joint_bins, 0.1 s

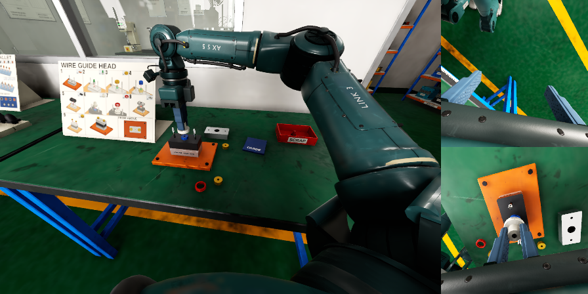R joints 117 24 -105 74 -65 94 -6, 525 -129 126, -1 0 -100, 80 -60 -1, 20. L joints 25 133 1 111 138 -100 16, 264 387 240, 0 0 -100, 0 100 0, 110. Torso joints 244. Base. Head -28 37. Camera 106 -41 346, 70 -37 -60, -47 -88 0

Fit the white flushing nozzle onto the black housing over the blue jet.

127 129 128 130 127 126 129 0 128 128 128 128 128 128 128 255 128 128 128 128 128 128
